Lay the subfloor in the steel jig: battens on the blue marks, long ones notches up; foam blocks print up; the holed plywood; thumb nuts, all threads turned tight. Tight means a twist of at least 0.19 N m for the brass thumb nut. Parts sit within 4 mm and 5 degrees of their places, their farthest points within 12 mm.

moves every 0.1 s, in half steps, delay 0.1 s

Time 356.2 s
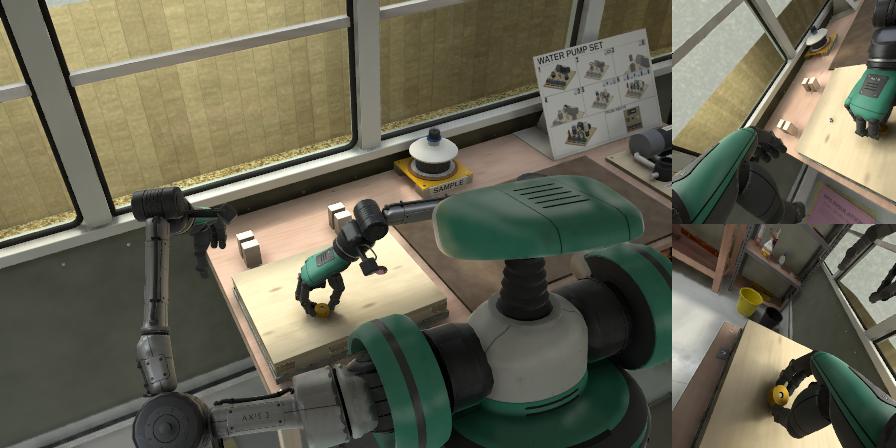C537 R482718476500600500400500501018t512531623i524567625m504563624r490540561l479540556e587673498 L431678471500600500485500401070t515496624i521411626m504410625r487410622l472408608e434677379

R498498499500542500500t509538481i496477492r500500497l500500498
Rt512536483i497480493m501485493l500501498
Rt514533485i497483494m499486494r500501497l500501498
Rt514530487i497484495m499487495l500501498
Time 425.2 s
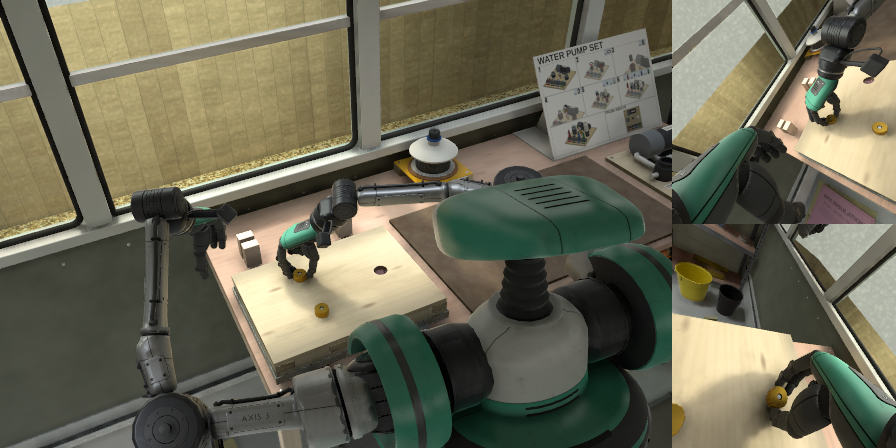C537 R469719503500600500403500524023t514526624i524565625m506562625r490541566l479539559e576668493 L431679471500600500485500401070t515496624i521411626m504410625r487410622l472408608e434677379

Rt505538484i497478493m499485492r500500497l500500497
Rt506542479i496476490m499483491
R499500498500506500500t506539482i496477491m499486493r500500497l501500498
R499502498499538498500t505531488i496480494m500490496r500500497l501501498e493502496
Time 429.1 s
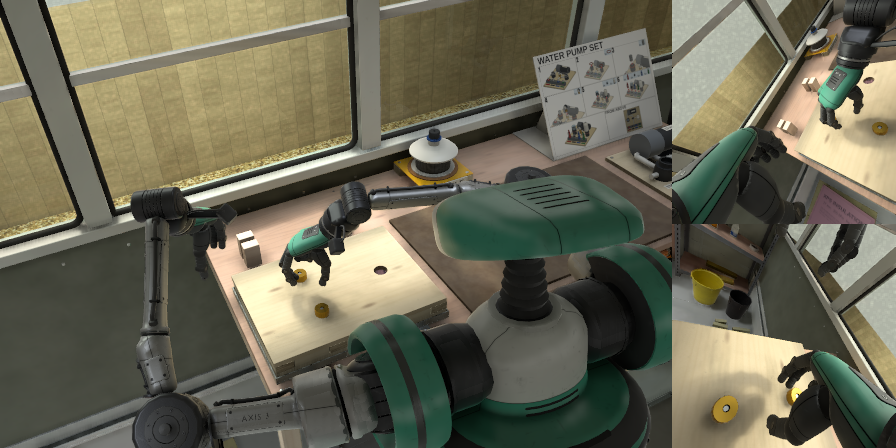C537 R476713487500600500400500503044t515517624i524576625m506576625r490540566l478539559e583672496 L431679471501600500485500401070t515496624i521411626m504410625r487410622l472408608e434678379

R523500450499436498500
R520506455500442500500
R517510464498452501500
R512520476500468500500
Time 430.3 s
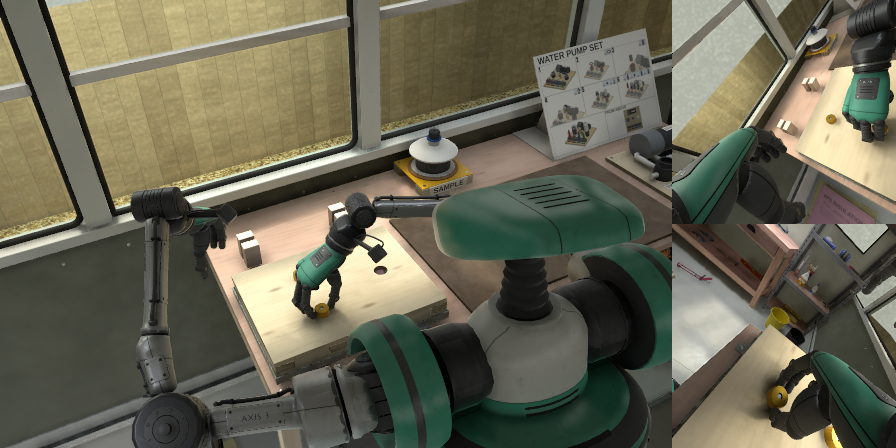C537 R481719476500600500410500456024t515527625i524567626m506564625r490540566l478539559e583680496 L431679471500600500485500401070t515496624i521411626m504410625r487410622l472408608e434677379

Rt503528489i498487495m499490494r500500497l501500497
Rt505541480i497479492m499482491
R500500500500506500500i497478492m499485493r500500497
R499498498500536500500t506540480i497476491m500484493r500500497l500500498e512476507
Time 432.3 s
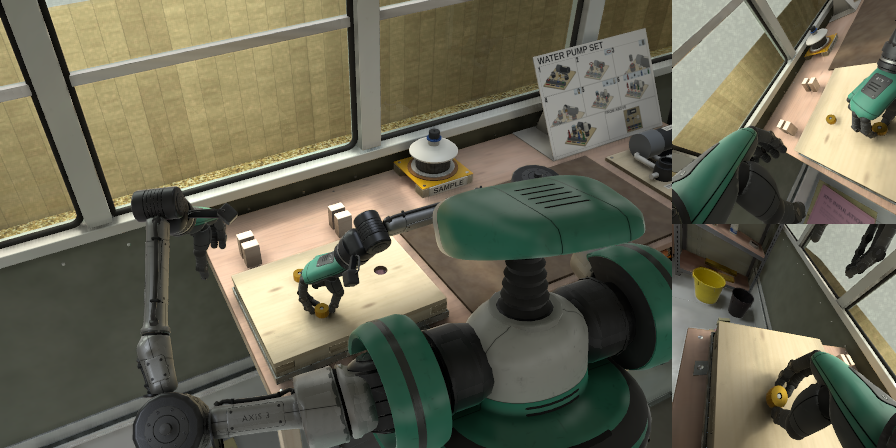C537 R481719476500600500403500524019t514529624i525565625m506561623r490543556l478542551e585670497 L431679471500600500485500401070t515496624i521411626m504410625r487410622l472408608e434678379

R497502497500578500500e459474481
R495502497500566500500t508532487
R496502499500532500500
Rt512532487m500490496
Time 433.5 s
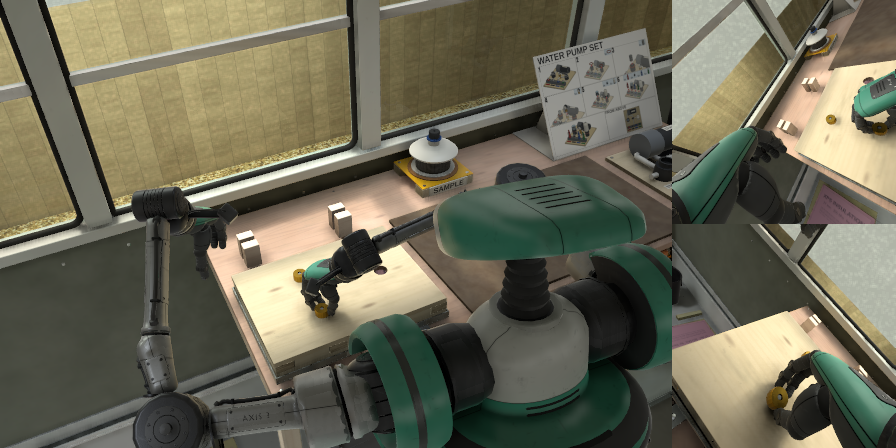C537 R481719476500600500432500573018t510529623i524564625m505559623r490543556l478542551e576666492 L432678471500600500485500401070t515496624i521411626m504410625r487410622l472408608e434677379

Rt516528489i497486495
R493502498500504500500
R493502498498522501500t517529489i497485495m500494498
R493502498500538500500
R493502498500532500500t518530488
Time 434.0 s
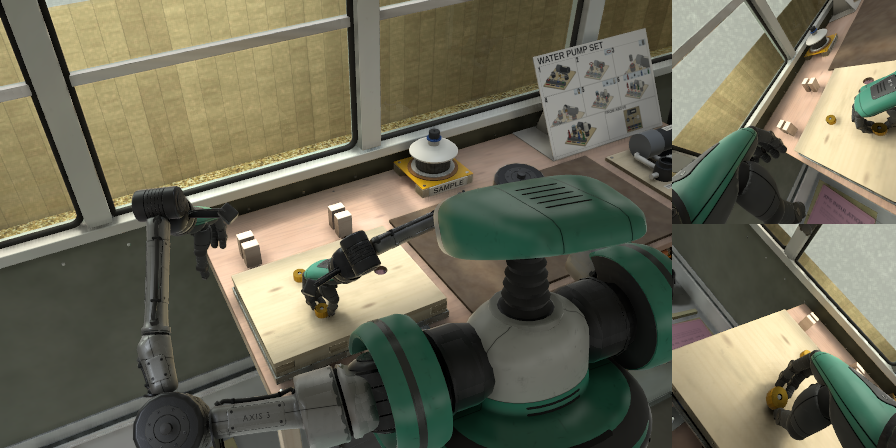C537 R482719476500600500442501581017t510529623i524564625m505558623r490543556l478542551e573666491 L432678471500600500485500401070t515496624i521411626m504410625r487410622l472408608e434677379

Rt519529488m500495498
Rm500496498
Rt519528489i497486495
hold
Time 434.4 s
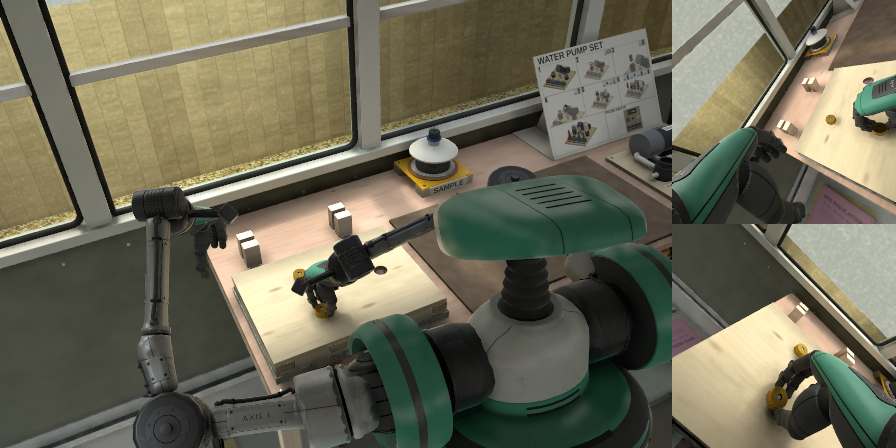C537 R482719476501600500446500584017t510529623i524564625m505559623r490543556l478542551e572666490 L432678471500600500485500401070t515496624i521411626m504410625r487410622l472408608e434677379

Rt510514496i498493498m500498499
Rt501500500i501500500m500500501
Rt500499500i500501500m500501500
Rt501499500i500502500m500502500
Rt502499500i500503500m500503500
Rt503498500i500504500m500503500
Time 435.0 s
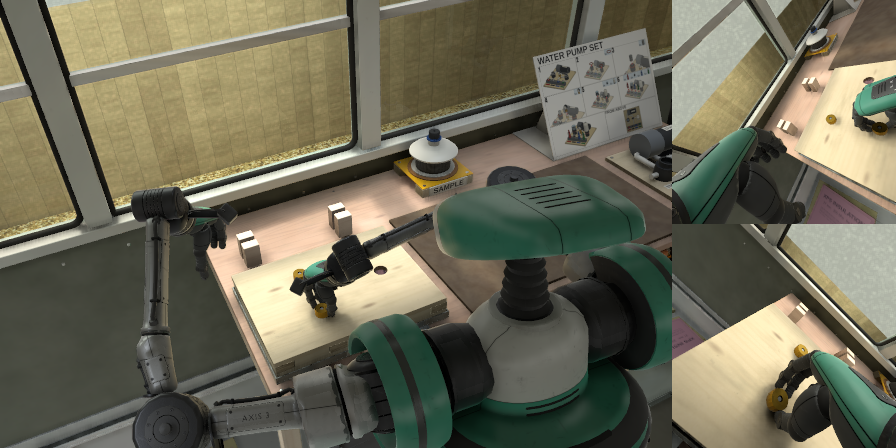C537 R481719476501600500447500585022t506526623i524565624m505561623r490543556l478542551e572666490 L431679471500600500485500401070t515496624i521411626m504410625r487410622l472408608e434677379

Rt506494501i500509501m500510501r500498504l500499503
Rt509495501i500510501m501510501r500499504
Rt510496501i500510501r500498507l501498506
Rt508498501i500508501m501503501l500499503
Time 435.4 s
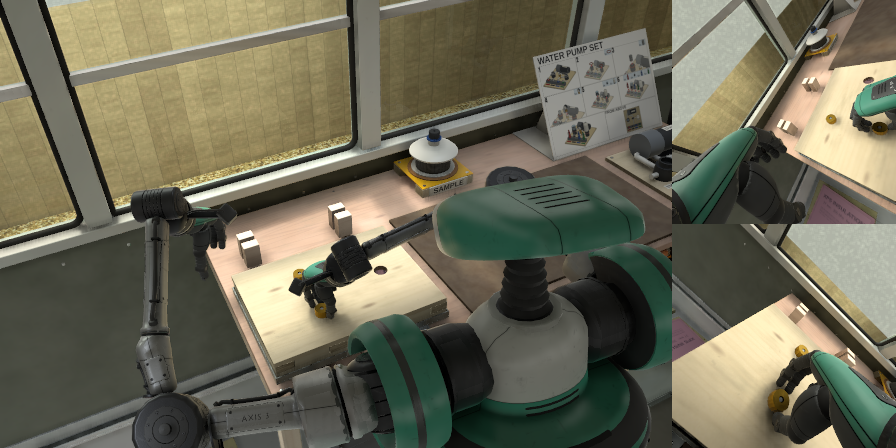C537 R481719476500600500447500585035t513521624i524572625m506570624r490542559l478541553e571666490 L431679471500600500485500401070t515496624i521411626m504410625r487410622l472408608e434677379

R500502500500478500500r500500504l500500503e517494510
R500502500500440500500t501500500i500501500r500500504l501499503
R501502502500408500500t498504500i500498500
R502502501498394501500t497510498i500494499m500497499r500499500l501499501
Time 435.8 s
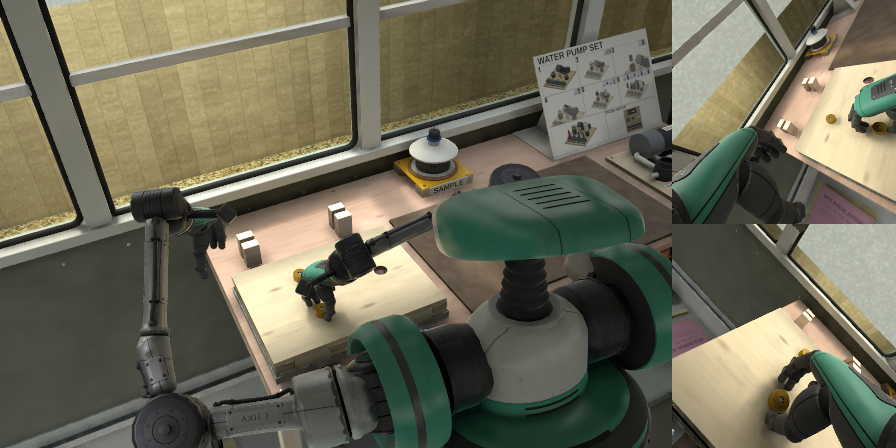C537 R480719476501600500422500562038t518521624i523577625m506572625r490541566l479539559e578667494 L431679471501600500485500401070t515496624i521411626m504410625r487410622l472408608e434677379

R502502501498392501500t498515497i500492499m500494498r500500497l500500497e555528526
R500500500500396500500t499516496i500492499m500493498l501500497
R499500502501398502500t498496501i501499501m500503501r500500502l500500502
R495498506499398502500t496493501r500500502l500500502
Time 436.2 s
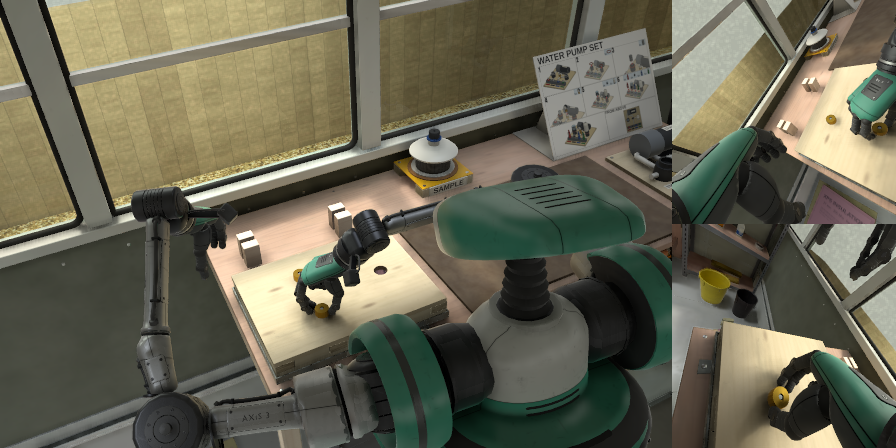C537 R481719475501600500400501504025t518528623i523569625m506566623r490540563l479539556e586673497 L432678471500600500485500401070t515496624i521411626m504410625r487410622l472408608e434677379

R495498506499412502500t496495501i500499501m500503502r500500503l500500503
R498500501499446502500t499499500i500495500m500501500r500500501
Ri500494500
Ri500494500
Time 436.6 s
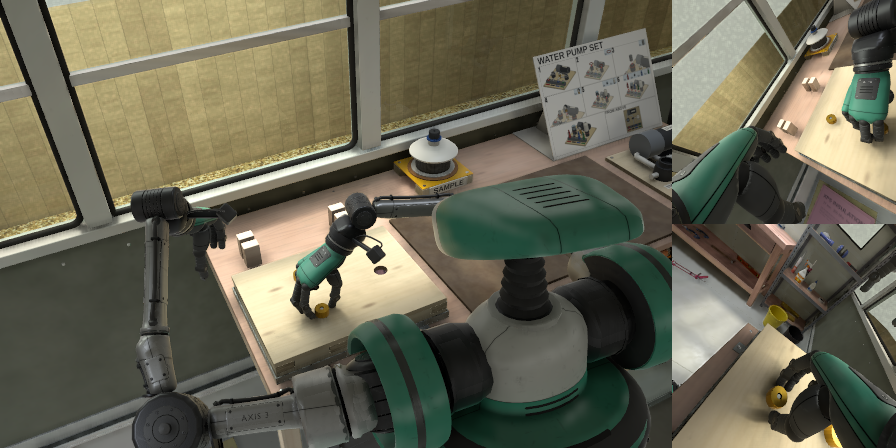C537 R480719476500600500410500456031t515523624i524567626m506571625r490540566l479539560e583679496 L431679471500600500485500401070t515496624i521411626m504410625r487410622l472408608e434677379

Rt500506499i500497499m500498500
R500500500t502523494i498489496m499489497r500500498l500500498
Rt504538485i497481492m499482493r500500497l501500497
Rt504534486i497481493
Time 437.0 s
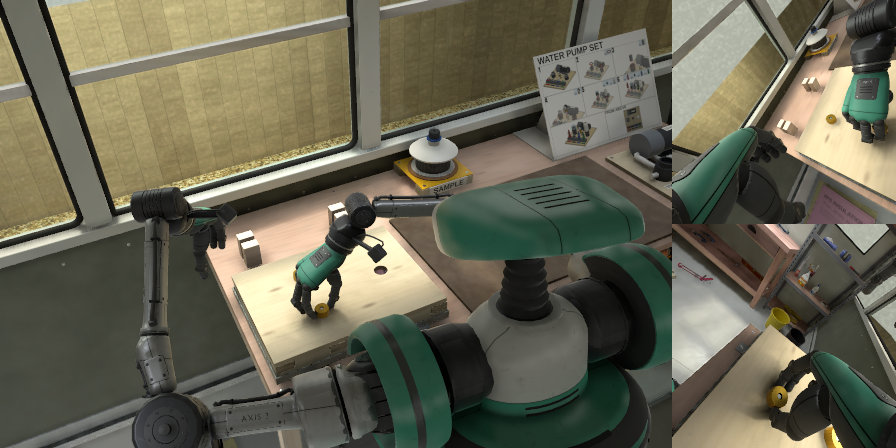C537 R481719476500600500410500456022t515528624i524566625m506565623r490540565l478539559e583679496 L431679471500600500485500401070t515496624i521411626m504410625r487410622l472408608e434677379

R500498500500514500500t504531487m500492497r500500497l501501497
R500498500500550500500t504526490i498483494m500494498r500500497e517468508
R500500500500566500500t505528489i498482494l501500498
R500500500500546500500t507532486i497480493m500491496r500500497l500500498
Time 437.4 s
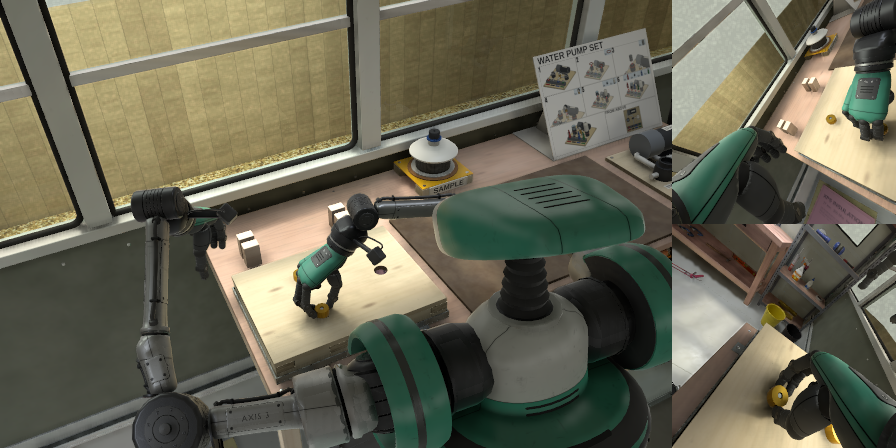C537 R481719476500600500403500475019t513530623i524566625m506562623r490540562l479540555e586675497 L431679471500600500485500401070t515496624i521411626m504410625r487410622l472408608e434677379

R498498501500518500500t509535483i496478492m500489495l500500498
Rt511536482m500488494r500501497l500500498
Rt511535483r500501497l500501498
R498498501500502500500t511534484i495479492m499489495
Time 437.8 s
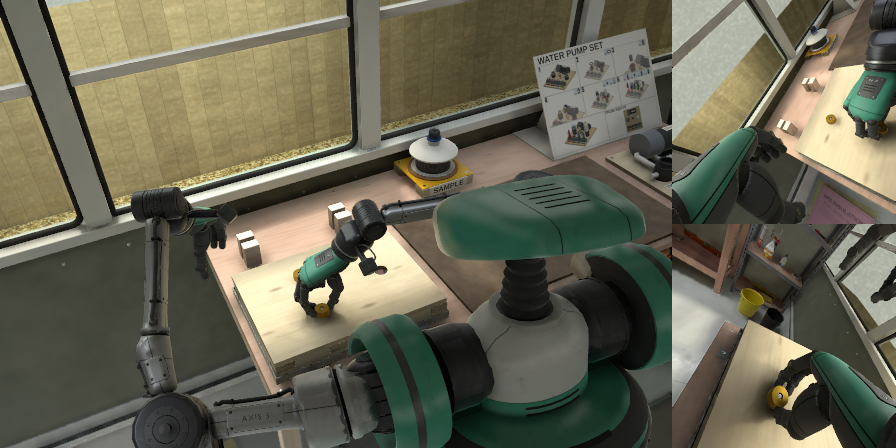C537 R481719476500600500401500488018t511530623i525565625m507562623r490541559l479540553e586674498 L431679471500600500485500401070t515496624i521411626m504410625r487410622l472408608e434677379

R498500499500522500500t511532485i495480492r500501498
R498500499500546500500t511531486i496480493m499490496l500501499
R498500501500544500500i497481493m500491496r500501499
Rt512531486r499501499
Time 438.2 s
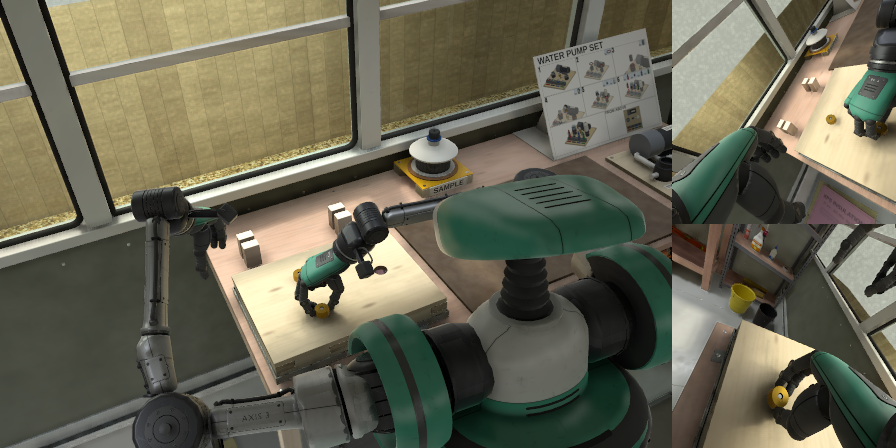C537 R481719476500600500400500509018t510530623i525565625m506562623r490542556l478541551e586671497 L431678471500600500485500401070t515496624i521411626m504410625r487410622l472408608e434677379

Rt513530487r499502499
hold
Rt514529488m499493497r500501500
R497500497502510499500m499494497
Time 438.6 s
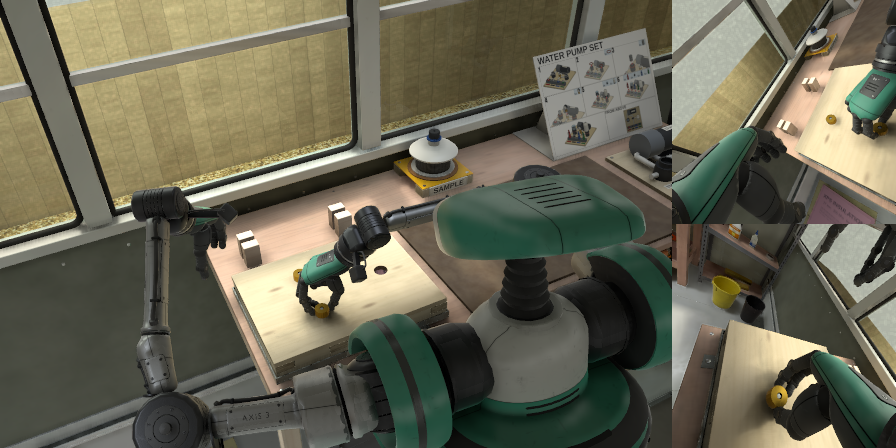C537 R481719476500600500401500511018t511530623i525565625m506560622r490543556l478542551e586671497 L431679471500600500485500401070t515496624i521411626m504410625r487410622l472408608e434677379

R497500497501534498500
R497500497500548500500m500497499e481476491
R496500495500534500500
R496500495500514500500t516529488
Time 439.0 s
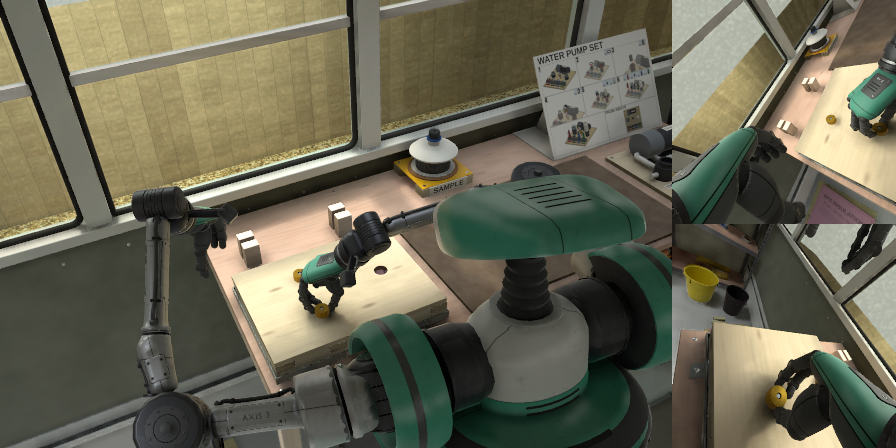C537 R481719476500600500406500534016t510530623i525564625m505559621r490543556l478542551e584667496 L431678471500600500485500401070t515496624i521411626m504410625r487410622l472408608e434677379

hold
hold
R496500495500522500500t518528488m500498499
R496500495500540500500
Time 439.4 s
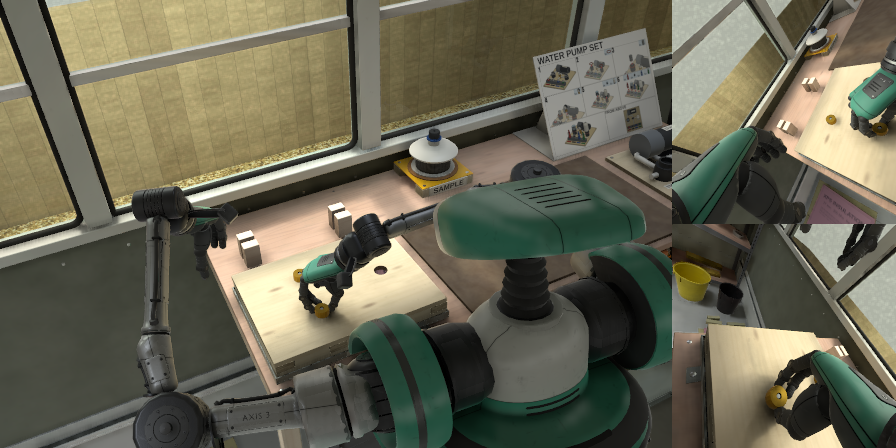C537 R481719476500600500408500538016t510531623i525564625m505559622r490543556l478542551e584667496 L432679471500600500485500401070t515496624i521411626m504410625r487410622l472408608e434677379

R494500495500534500500
R494500495500516500500
Rt520528488i495483494
hold
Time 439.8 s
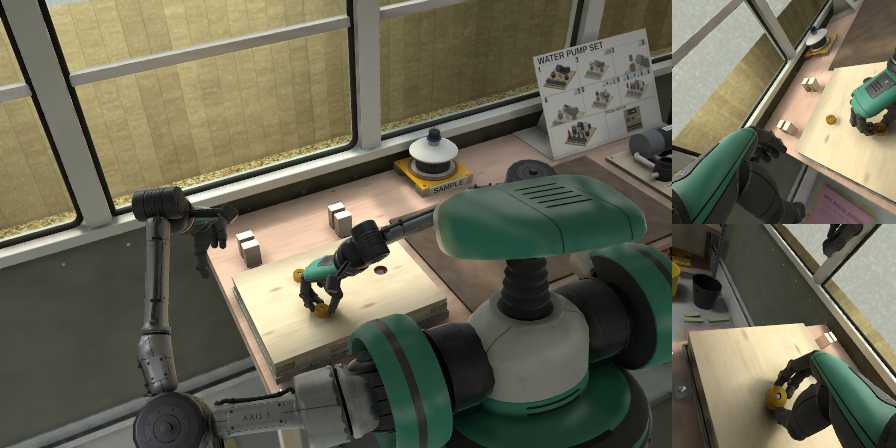C537 R481719477499600500414500551016t510530623i525564625m505559621r490543556l478542551e582666495 L432678471500600500485500401070t515496624i521411626m504410625r487410622l472408608e434677379

hold
R494500493499524498500
R494500493499542498500t520529487i497482493
R493500490500534500500i498483494m500497499
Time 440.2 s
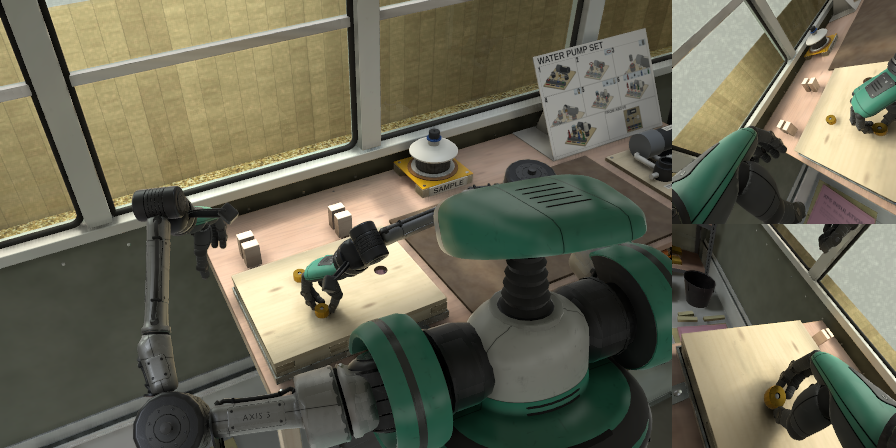C537 R482719477500600499424500565015t511530623i522564625m505557621r490543556l478542551e579666494 L432678471500600500485500401070t515496624i521411626m504410625r487410622l472408608e434677379

hold
R491500492
R491500492500502500500
Rt519528488i498484494m500501500
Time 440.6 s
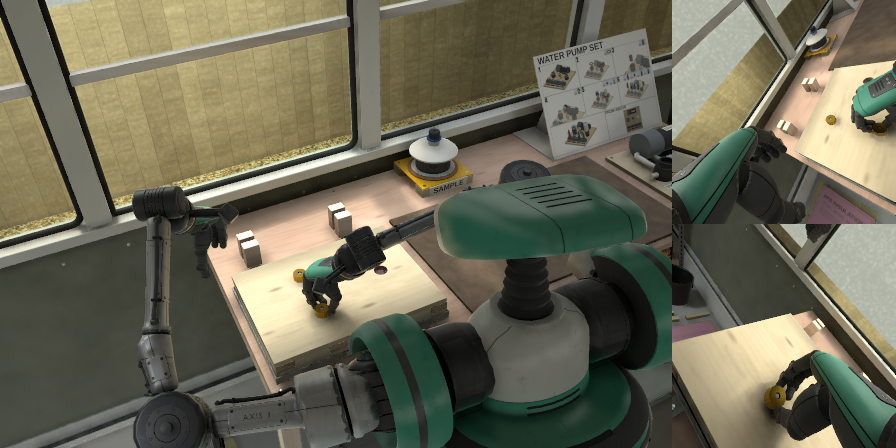C537 R482719477500600500426500567014t511531623i523564625m505556620r490543556l478542551e578665494 L432678471500600500485500401070t515496624i521411626m504410625r487410622l472408608e434677379

hold
R490496493t511514496i499492498m500500499
R490486493t501500500i500499500m500499500
R491476490t500501500i500499500
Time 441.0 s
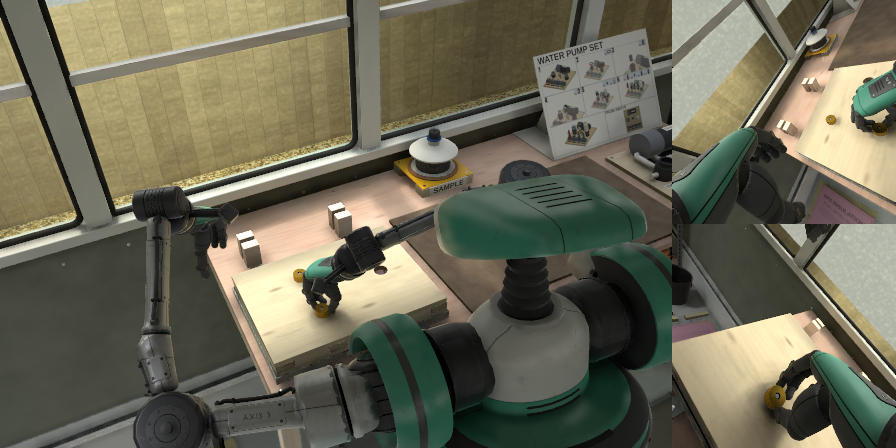C537 R482718477500600500426500568016t510529623i523564625m505556620r490543556l478542551e578665493 L432679471500600500485500401070t515496624i521411626m504410625r487410622l472408608e434677379

R491468492t501502500i500499500e496480495
R496472493t502502499i500501499m500500499
Rt502501499i500502500m500500499
Rt502492500i500509500m500511502r500500503l500499501
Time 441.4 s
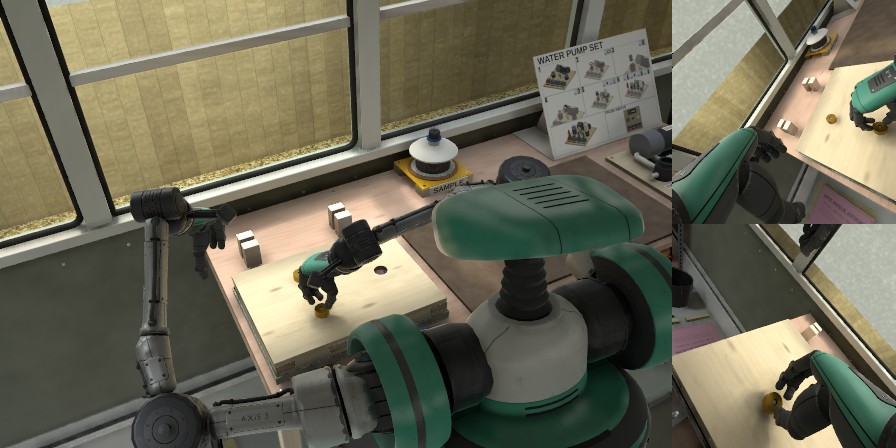C537 R480714475500600500426500568016t511529623i523565624m505557620r490543556l478542551e577662493 L431679470500600500485500401070t515496624i521411626m504410625r487410622l472408608e434677379

Rt503488501i501513501m501517504r500498506l501498505
Ri501509501m501516504r500496505l500499504
Rt502494501r500498505l500499503
Rm500504501r500500503l500500502
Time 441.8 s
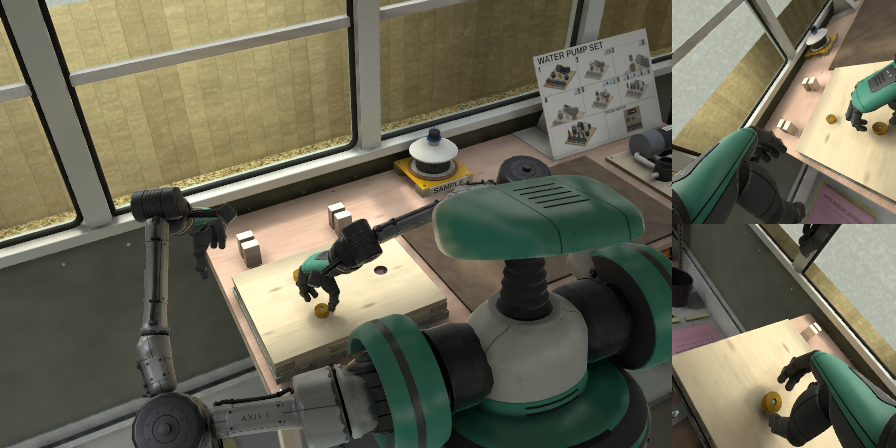C537 R481714476500600500426500568043t514518624i524576626m506575625r490540563l478540555e577662493 L431679471500600500485500401070t515496624i521411626m504410625r487410622l472408608e434677379

Rt501499501r500501503
Rm500501500r500500502l501500502
Rt501500500r500500502
R500504500l500500502
R500514500r500500501l500500502
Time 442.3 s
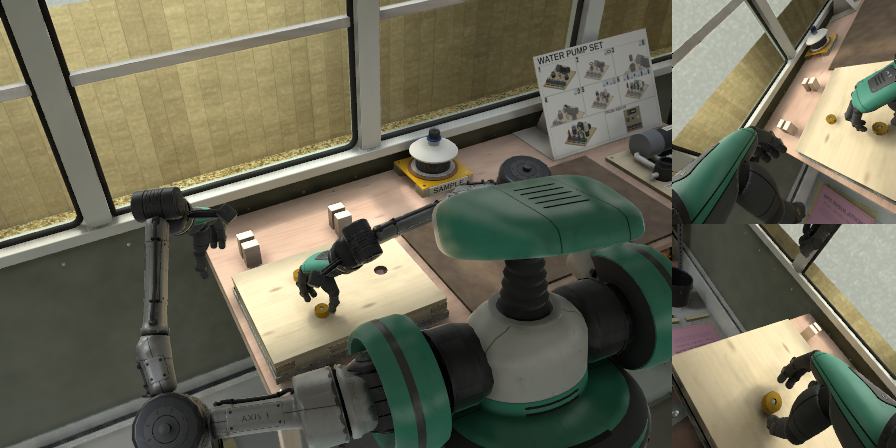C537 R481714476500600500426500568044t515517624i524576626m506576625r490541565l478539558e578662493 L431679471500600500485500401070t515496624i521411626m504410625r487410622l472408608e434677379

R500524500
R500528500r500499500
R500522500500484500500
R500510500500456500500
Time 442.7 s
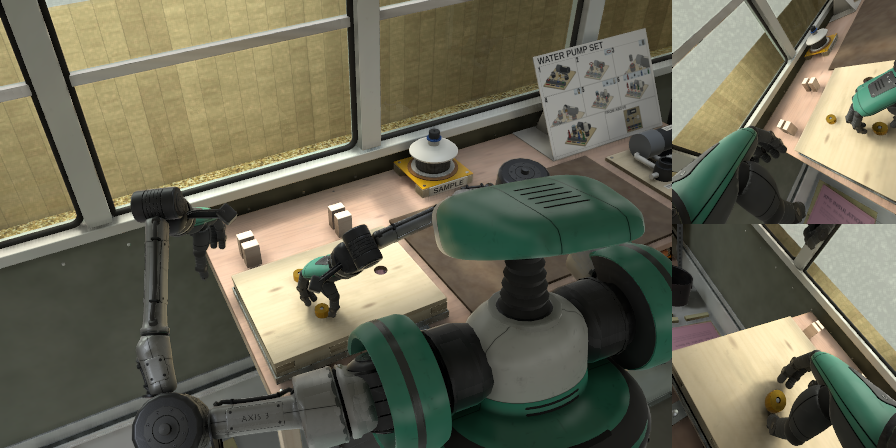C537 R481718476500600500426500567044t515517624i524576626m506576625r490540566l478539559e578665493 L431679471500600500485500401070t515496624i521411626m504410625r487410622l472408608e434677379

R502504499500432500500i500501500e539514520
R502504499500422500500
R500502500500422500500
R500502500498422501500
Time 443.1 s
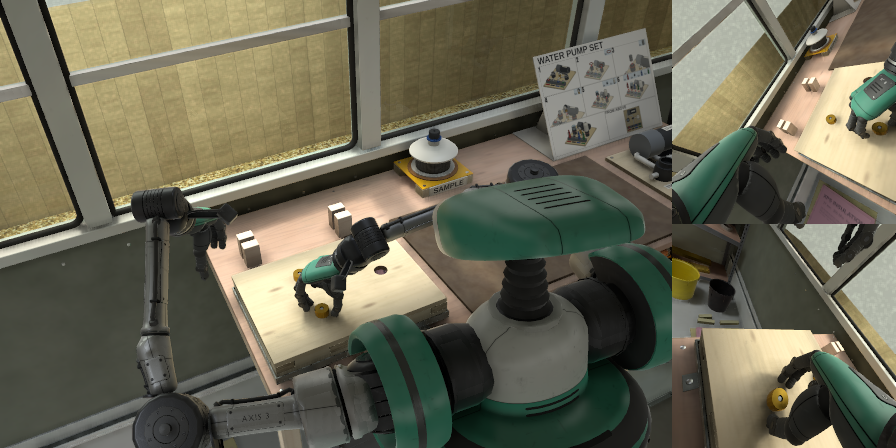C537 R481719476500600500404500528044t516517624i523577626m506576625r490540566l478539559e585669497 L431679471500600500485500401070t515496624i521411626m504410625r487410622l472408608e434678379

R500502500498438501500t499505500i500494500m500495500
R501502502500466500500t499511500i500488500m500489500
Rt499511500i500487500m500489500
Rt500511500i500489500m500490500
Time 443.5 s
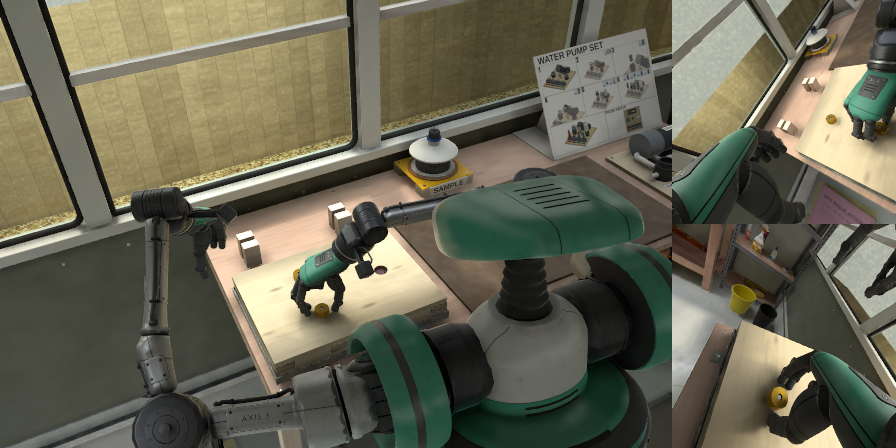C537 R481719476500600500400500494027t515525624i523568626m506567625r490540566l478539559e586672498 L431679471500600500485500401070t515496624i521411626m504410625r487410622l472408608e434678379

Rt500498500m500495500
Rt501507498i500494498m500498499
Rt503524492i498487495m499492496r500501498l501500498
Rt505538484i497481492m499486492r500500497
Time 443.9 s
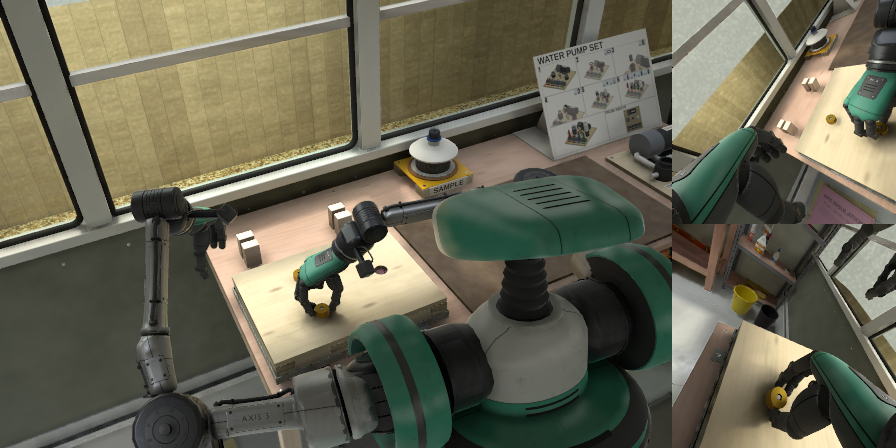C537 R480719476500600500400500494023t515525624i524564626m506562625r490540566l478539559e586672498 L431679471500600500485500401070t515496624i521411626m504410625r487410622l472408608e434678379

R502502499499520498500t505541481i497478491m499485492l501500497e499484498
R501502498499556498500t506540481i497477491r500500497
R499502498500566500500i496476491m500485493r500500497l501500498
R499502498500542500500t508533487i495480493m500488495l500500498
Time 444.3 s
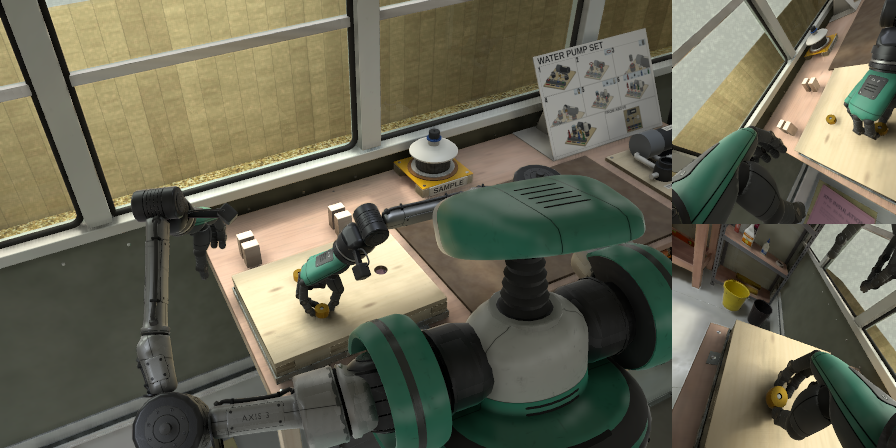C537 R481719476500600500402500522017t510529623i527562625m506560623r490540562l479540556e585668497 L431679471500600500485500401070t515496624i521411626m504410625r487410622l472408608e434677379

Rt510529489i494484494m500490496r500500497l500500498
Rt511526491i494485495m500492497l500500498
Rt511523492i496487495m500493497r500501497l500501498
R499502498500504500500t509521494i497487496m500495498l500501498
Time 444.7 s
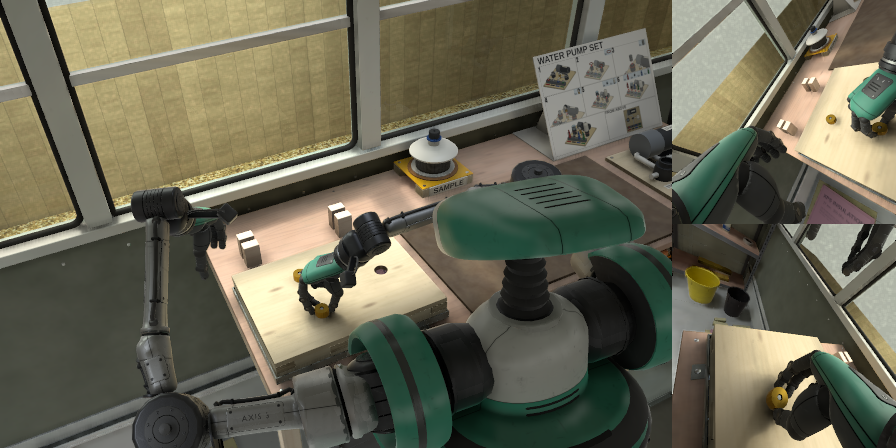C537 R481719476500600500404500528019t513528624i524564626m506559623r490540559l479540553e585668497 L431679471500600500485500401070t515496624i521411626m504410625r487410622l472408608e434677379

R499504498499528498500t508520494i497488496m500496498r500501498l500501498
R497504497499552498500i497487496r500501498
R497504497501544498500t507523492i497485495m500495498l500501499
Rt508527491i497484495m500494498r499501499
